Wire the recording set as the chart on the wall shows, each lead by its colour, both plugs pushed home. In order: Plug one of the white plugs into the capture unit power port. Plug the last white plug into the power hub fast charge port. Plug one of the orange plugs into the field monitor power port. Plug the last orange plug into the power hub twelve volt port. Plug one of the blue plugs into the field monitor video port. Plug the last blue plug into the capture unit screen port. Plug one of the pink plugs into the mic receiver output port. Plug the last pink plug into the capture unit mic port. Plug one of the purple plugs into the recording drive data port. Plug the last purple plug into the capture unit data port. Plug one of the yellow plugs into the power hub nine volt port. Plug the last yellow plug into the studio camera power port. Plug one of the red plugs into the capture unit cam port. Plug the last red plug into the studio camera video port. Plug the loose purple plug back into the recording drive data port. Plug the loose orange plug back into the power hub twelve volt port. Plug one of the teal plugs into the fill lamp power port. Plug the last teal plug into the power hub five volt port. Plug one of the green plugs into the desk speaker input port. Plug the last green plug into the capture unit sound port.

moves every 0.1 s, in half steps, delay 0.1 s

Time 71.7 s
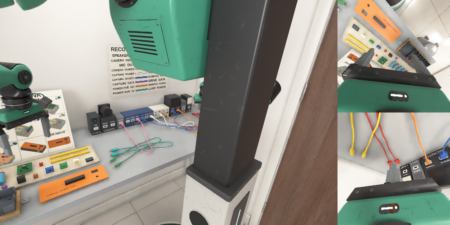C522 R558617556493586550401500485000e609552449 L397587378500600500463500407110e389510288

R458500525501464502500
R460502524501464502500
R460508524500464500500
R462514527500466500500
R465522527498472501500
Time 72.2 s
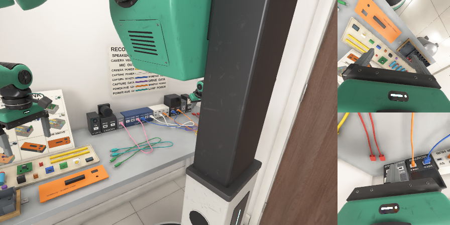C522 R546619563476586544412500452000e611546464 L397587378500600500463500407110e389510288

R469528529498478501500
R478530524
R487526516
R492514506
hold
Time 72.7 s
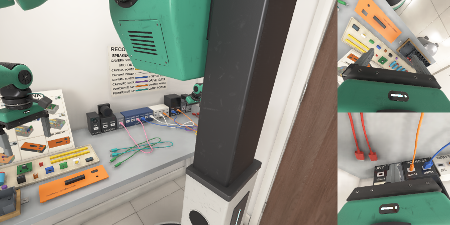C522 R539626570470587540419499441000e603546474 L397587378500600500463500407110e389510288

hold
hold
hold
R509478489
R519460479
R531462471500510500500
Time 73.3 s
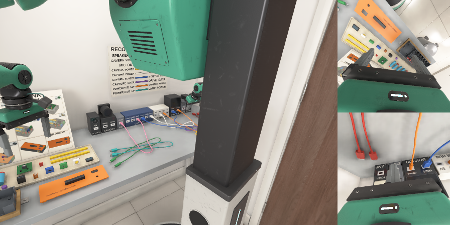C522 R540623569470587540419500441000e604546473 L397587378500600500463500407110e389510288

R538474470500524500530
R541484471500532500500
R538492473500534500500
R538496473500536500500
R538498473502538499500
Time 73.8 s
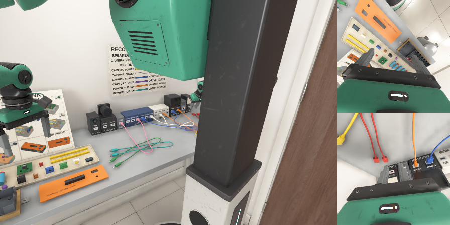C522 R550618561481587546407499463030e611546463 L397587378500600500463500407110e389510288

R539498472502538499500
R539498475500536500500
R540498473500536500500
R538498473502538499500
R539498472502538499500
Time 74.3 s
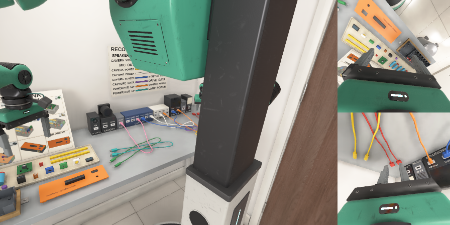C522 R561618554499587550400499498030e609553449 L397587378500600500463500407110e389510288

R539498472500538500500
R539500472500538500500
R540500473500536500500
R540500473499536498500
R540502473499536498500
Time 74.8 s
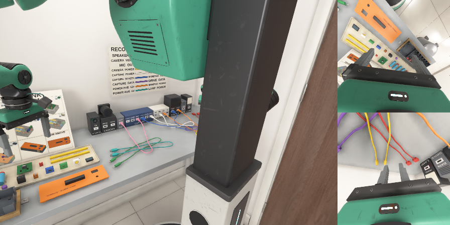C522 R572618547516587547406499534030e602559437 L397587378500600500463500407110e389510288

R540502473502538499500
R540502473502538499500
R540502473500536500500
R542504475500538500500
R542504475500538500500
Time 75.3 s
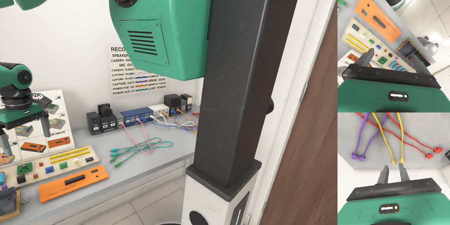C522 R583619540532587538424499564030e595563431 L397587378500600500463500407110e389510288

R540504473500536500500e481508493
R540504473499536498500e480506496
R540504473499538498500e477508498
R539504475500538500500
R540504473500536500500
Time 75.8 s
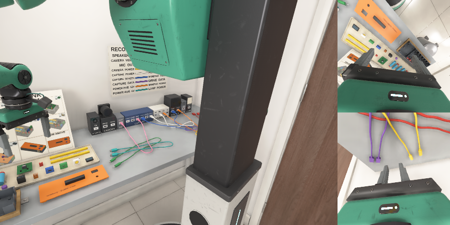C522 R594620533543587524451500587030e588565428 L397587378500600500463500407110e389510288

R540504473500536500500
R539504475500536500500
R539506475500536500500
R537504476499534498500
R522500486502522499500
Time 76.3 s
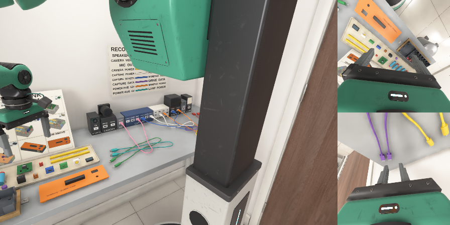C522 R605622526548587508484500599030e583567428 L397587378500600500463500407110e389510288

R508500494
R502500499500500500500
R502500499
R506500500
R530506498
R553516497
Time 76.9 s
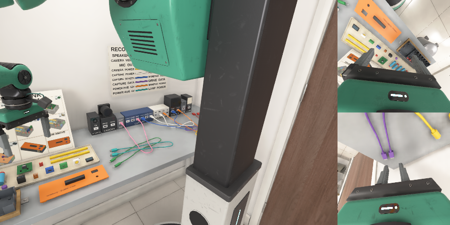C522 R607622525549587505490500600030e581568429 L397587378500600500463500407110e389510288

R548538498e522494505
R530554498500500500500e511496509
R514552498
R502538499
R486518499
